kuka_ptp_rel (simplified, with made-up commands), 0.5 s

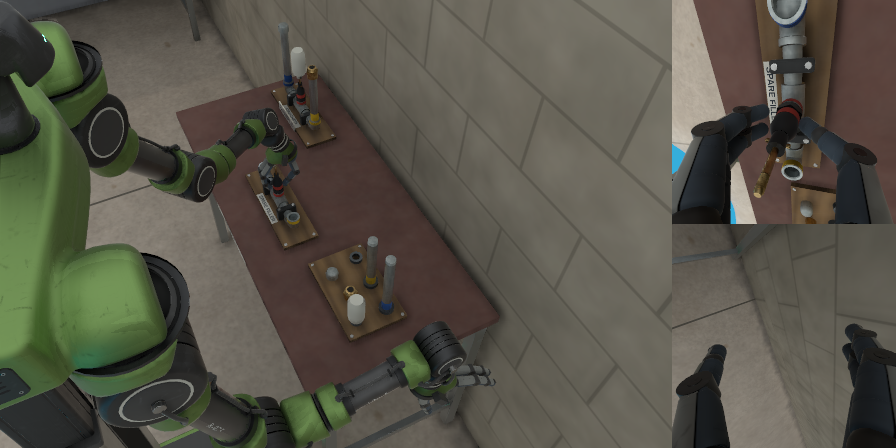R joints 0 8 92 0 -106 9, 582 -235 947, 55 -11 -83, 82 -13 56, 126, tips 0 -75 146, 12 74 147, -12 74 147. L joints 42 27 49 25 -61 120, 496 578 848, -21 2 -98, 97 -14 -21, 32, tips 0 25 145, 12 -24 147, -12 -24 146. Torso joints 771. Base. Camera 154 -593 2129, 26 58 -78, 90 -43 -1

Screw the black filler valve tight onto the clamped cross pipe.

L: PTP_REL {A1 -1.24, A2 -0.99, A3 1.60, A4 -15.58, A5 5.97, A6 34.72}
L: GRIP(32.2)
